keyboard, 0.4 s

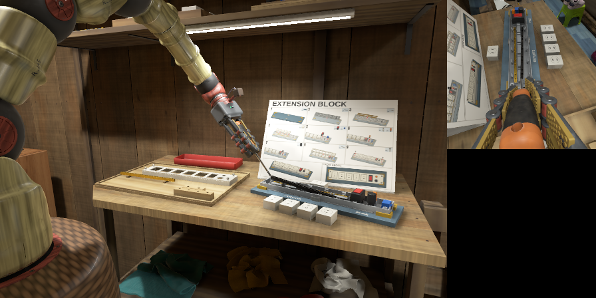R 88 204 931, 52 74 -42, -63 0 -78, 26. Base. Camera 1130, 0 21 98, 100 2 0

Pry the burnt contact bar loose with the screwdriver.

> a5 r2 w4 x25
